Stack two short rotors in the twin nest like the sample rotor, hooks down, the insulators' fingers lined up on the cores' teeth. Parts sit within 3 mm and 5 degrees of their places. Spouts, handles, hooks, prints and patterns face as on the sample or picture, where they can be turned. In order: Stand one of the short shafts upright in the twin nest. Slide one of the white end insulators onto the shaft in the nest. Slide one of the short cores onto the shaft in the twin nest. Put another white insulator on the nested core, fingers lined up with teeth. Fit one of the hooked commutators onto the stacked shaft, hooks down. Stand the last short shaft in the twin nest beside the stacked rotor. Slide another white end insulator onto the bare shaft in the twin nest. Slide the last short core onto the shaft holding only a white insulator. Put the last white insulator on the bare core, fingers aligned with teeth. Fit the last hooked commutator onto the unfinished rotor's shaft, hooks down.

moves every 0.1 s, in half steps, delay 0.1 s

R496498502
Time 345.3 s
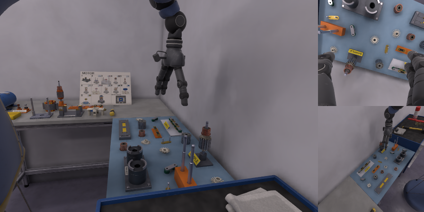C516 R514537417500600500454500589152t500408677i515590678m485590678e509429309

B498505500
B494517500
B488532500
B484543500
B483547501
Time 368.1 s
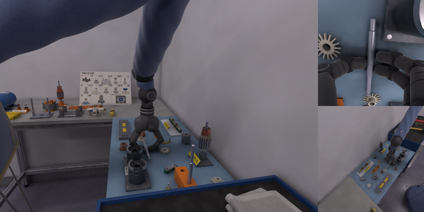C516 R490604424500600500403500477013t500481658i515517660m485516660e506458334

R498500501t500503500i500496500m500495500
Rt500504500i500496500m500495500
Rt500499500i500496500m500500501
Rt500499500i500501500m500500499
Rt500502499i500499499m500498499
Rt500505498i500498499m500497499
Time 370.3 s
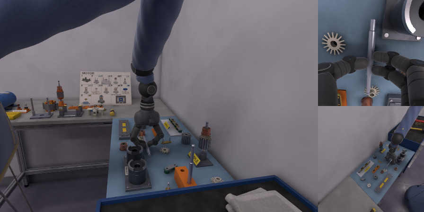C516 R490597424500600500403500476005t500485658i515512659m485512660e504453331

hold
hold
hold
R497476499
R497454499499504498500e488474488
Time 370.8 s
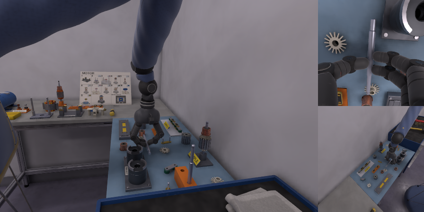C516 R490596424500600500403500477005t500485658i515512659m485512660e504453331

R496434500499518498500e483466484
R496426500500532500500e484466477
R496422497500538500500e485470470
R496424493500538500500e484470468
R492426488500538500500e483472466
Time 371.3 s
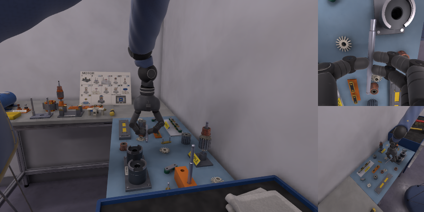C516 R490579423500600500400500499005t500485658i515512659m485512660e499443324

R490428480500538500500e485472461
R484436468498538501500e486478453
R480450454498538501500e489486445
R477478444500538500500e498502441
R475508441500536500500e508514445
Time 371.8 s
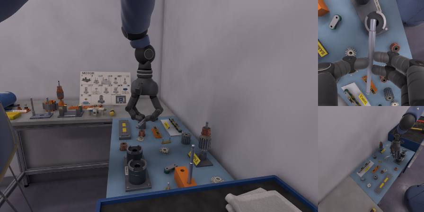C516 R487563414501600501406500534005t500485658i515512659m485512660e495438310

R479532444498538501500e515528454
R481546452498538501500e519536466
R483556461498538501500e522540478
R486560471500536500500e524542486
R489556483500532500500e522540496
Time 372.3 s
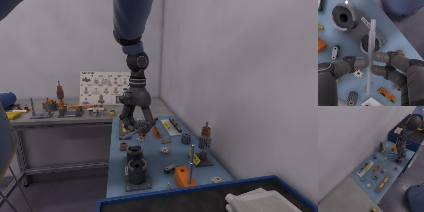C516 R482575401500600500424500565005t500485658i515512659m485512660e500446303

R495546494500526500500e520536504
R497532499500518500500e516526505
R496522500500510500500
R496514502500504500500
R496512502
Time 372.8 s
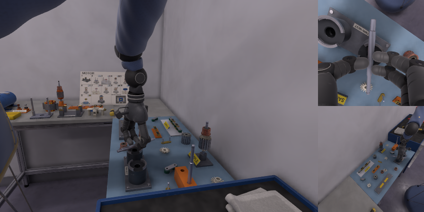C516 R482585399500600500436500577005t500485658i515512659m485512660e504452305

R498506501
hold
hold
R497504499t500503499i500498499m500497499
Rt500500501i500499500m500499500
R498502501t500498500i500502500m500502500
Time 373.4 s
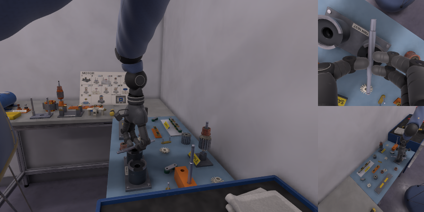C516 R482586399500600500437500577005t500485658i515512659m485512660e504452305

R498496501t500497500i500503500m500503500
R496488500t500496500i500505500m500504500
R496478500t500492500i500509500m500510500
R496464500t500485501i500516501m500517501
R498456501t500485502i500516501m500517501e485476483
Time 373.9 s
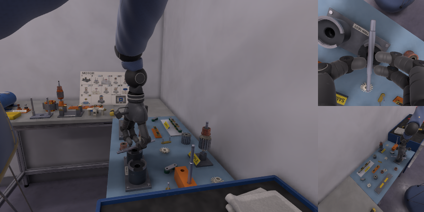C516 R481582399500600500436500577024t500475658i515522659m485522660e503450303

R498462501
R498474501
R498486501
Rt500500499
hold
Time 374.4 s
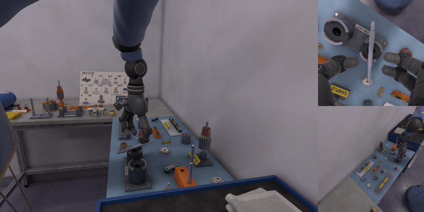C516 R482577399500600500436500577046t500465659i515533660m485533661e500447302

hold
R504498507490508507500
R511500513480516514500
R517502516475518517500
R516502514473518518500
R516500514474520520500
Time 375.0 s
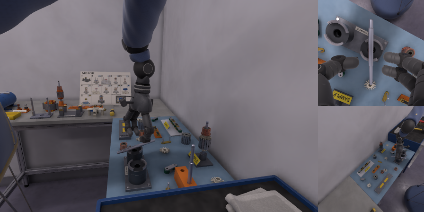C516 R484577401489599487445505583046t500465659i515533660m485534661e502448315

R516500514474520520500e505510573
R515502513474520520500e501508580
R513502513473518518500e492498589
R516502514473518518500e483492597
R516502514473518518500e483500597
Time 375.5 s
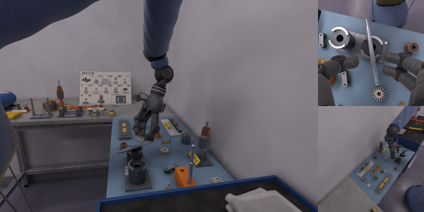C516 R488578404468589468458517589046t500465659i515533660m485534661e501448336

R515504513473520518500e480504604
R515506513475518517500e473504612
R514512511477516516500e467504614
R512518510482514513500e468510607
R508528507488508508500
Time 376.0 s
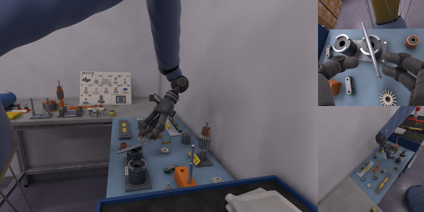C516 R493580407448574457470531590046t500465659i515533660m485534661e494448363

R504536503
R500534500
R497528499
R496514502
R496502502
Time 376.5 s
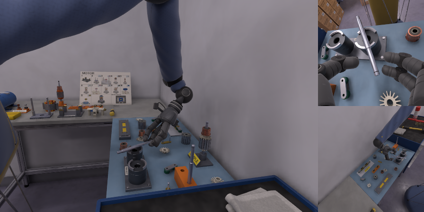C516 R494588408445571456471533590046t500465659i515533660m485534661e496455367

hold
hold
Rt500502500i500496500m500495499
R498496501t500510500i500488500m500487499
Rt500511500i500488500
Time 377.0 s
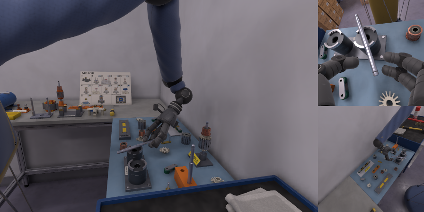C516 R494588408445571456471533590043t500466659i515531660m485531660e496455366

Rt500512500i500488500m500489500
Rt500508500i500495500m500495500
Rt500495500i500499500m500500501
Rt500501498i500495498m500495498
Rt500501500i500498500m500498500
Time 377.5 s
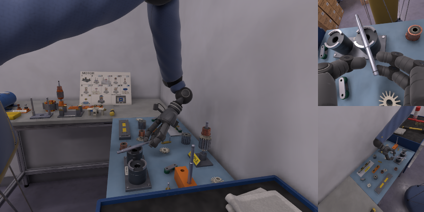C516 R494588408445571456471533590021t500476659i515519660m485520660e496454366

Rt500505500
Rt500506497i500495498m500495498
Rt500503500i500497500m500497500
R496496502t500504501i500496501m500496501
Ri500497501m500497501
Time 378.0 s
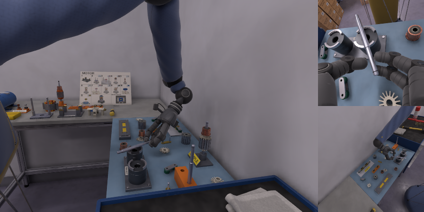C516 R494588408445571456471533590009t500482657i515514659m485514659e496454366

Rt500504501i500496501m500496501
R497496499t500504500i500495500m500495500
Rt500505500i500495500m500495500
Rt500500499i500499499m500500499
Rt500502498i500498498m500500499
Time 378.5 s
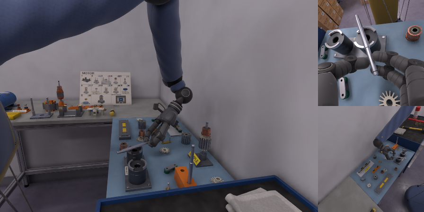C516 R494588408445571456471533590000t500486660i515511661m485508660e496454366

Rt500503496i500496496m500499498
Rt500504497i500496497
Rt500505498i500495498m500497499
hold
hold
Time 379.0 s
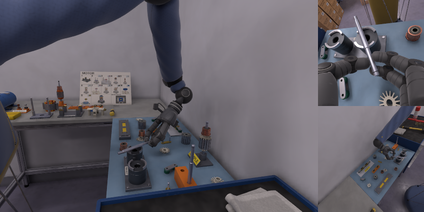C516 R494588408445571456471533590000t500487658i515511660m485507658e496454366

Ri500494498
hold
hold
R496486500508500489500
R492472497515500481500
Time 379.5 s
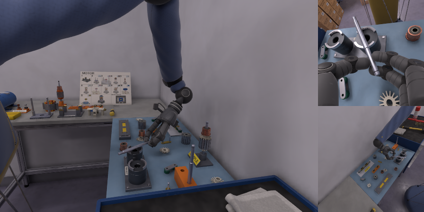C516 R494588408446572456471533590000t500488658i515510660m485507658e496453363

R492458493521500474500
R488454493523500473500e506458390
R484448495524500472500
R478446491523500471500
R471440483525502470500e503482369
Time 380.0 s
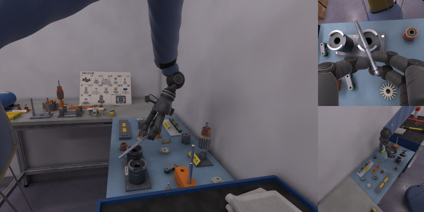C516 R492577406465589472477521595000t500488658i515510661m485506658e497441332

R466436477524500472500e502490368
R466434472524500472500
R465432475524500472500
R464432477523500473500
R467436478523500473500e462468409
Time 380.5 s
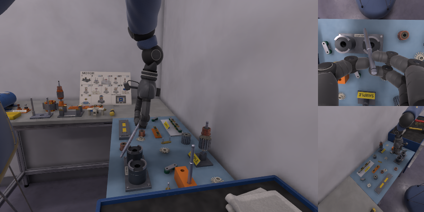C516 R484561400492599494481505598000t500487659i515511661m485506658e493435301

R471440481522500471500e462472414
R477446485523500471500e466480421
R481452489524500472500
R487460491521500474500
R491476495513500485500
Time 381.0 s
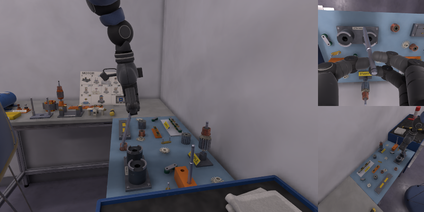C516 R479547397518597515480489597000t500487659i515511661m485506658e483429282

R496490500504500494500
hold
hold
R500502504503500496500
R505508506508498489500
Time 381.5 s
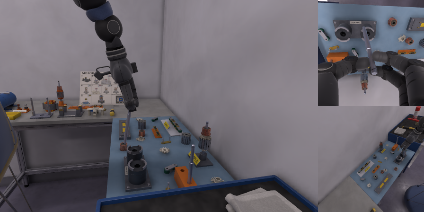C516 R479546396523595518480486597000t500487659i515511661m485506658e483428281

R509514509511496486500
R512516512513496485500
R510514511511498486500e509514496
R505508506506498490500
R498500505
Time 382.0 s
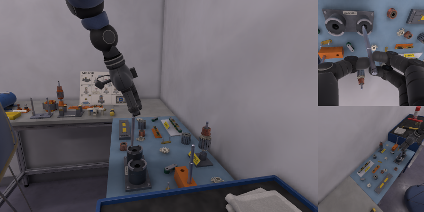C516 R483550399534590528475480595000t500487659i515511661m485506658e485431281

R496498502502500499500
Ri500493496m500499500
hold
R496498502
R496502502501500497500
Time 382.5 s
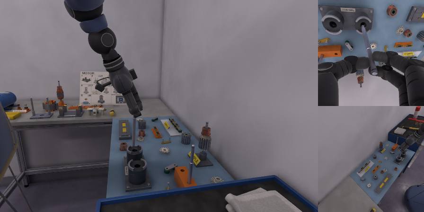C516 R483550399535589529475479595000t500487659i515511661m485505658e485431281

R494508505503500496500e502500504
R485516514501496497500e469452527
R480518519500494500500e425400551
R486512512e391378556
R501502497502502499500e375380550
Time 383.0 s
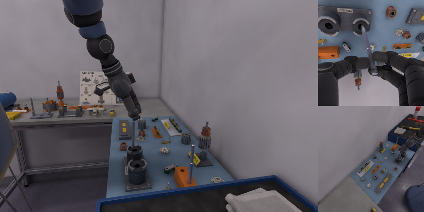C516 R481554402535589530472479594000t500487659i515510661m485505658e471413293

R514492484504504498500e375398541
R514494484504504498500e425442524
R507504492e482488509
hold
hold
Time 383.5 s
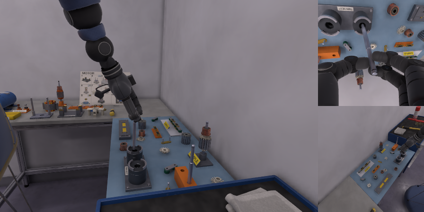C516 R483555400537587531475477594000t500487659i515510661m485505658e455399300

R495496503
hold
hold
hold
R498500501e514510493
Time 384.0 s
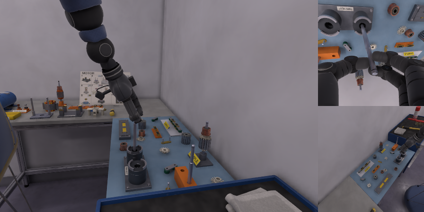C516 R483555400537587531474477594000t500487659i515510661m485505658e454399300

R498502501e520514490
Re516512492
hold
hold
hold
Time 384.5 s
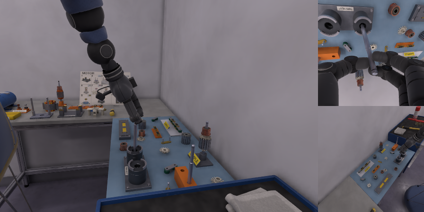C516 R484556400537588531475477594000t500487659i515510661m485505658e457400300

hold
R496498502500488500500
R496498504500474500500e545546433
R496500502502468499500e566572407
R496500500502464499500e572586398
